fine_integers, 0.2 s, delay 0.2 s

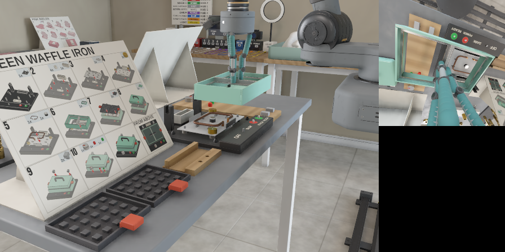R 478 -67 138, 0 -1 -100, -86 50 0, 15. Base. Camera 43 1014 355, 46 -83 -31, -88 -48 0
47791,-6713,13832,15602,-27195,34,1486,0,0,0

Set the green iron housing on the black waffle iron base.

48841,3306,13737,15659,-27201,-38,775,1,-18,0
